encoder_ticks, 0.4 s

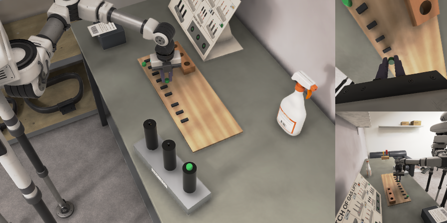R joints -58 92 98 107 91 82 -122, 722 49 75, 0 1 -100, 96 -27 0, 17. Torso joints 660. Base. Camera 318 -953 1209, 23 58 -78, 91 -42 -4
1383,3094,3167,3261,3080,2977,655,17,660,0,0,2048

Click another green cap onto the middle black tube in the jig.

1441,3136,3102,3342,3022,3022,568,0,657,0,0,2048
